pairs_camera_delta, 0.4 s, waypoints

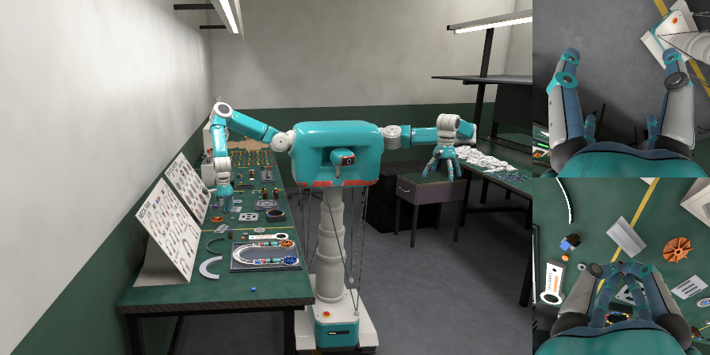R -186 149 1633, 2 96 29, 27 -29 92, 9, tips 0 -10 124, 9 0 123, 0 13 124, -9 0 123. L 723 -12 1487, 2 95 30, -100 3 -3, 126, tips 0 73 123, 73 0 123, 0 -73 123, -73 0 123. Base. Camera 1516, -2 -96 -30

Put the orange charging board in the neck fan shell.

R: position x=+98 y=+32 z=-128 rotation rx=-0.5 ry=-12.0 rz=-3.6 grip=-9 thumb thumb_x=+0 thumb_y=+5 thumb_z=-3 index index_x=-6 index_y=+0 index_z=-3 middle middle_x=+0 middle_y=-7 middle_z=-3 ring ring_x=+6 ring_y=+0 ring_z=-3 | L: position x=-1 y=+0 z=+0 thumb thumb_x=+0 thumb_y=+0 thumb_z=+0
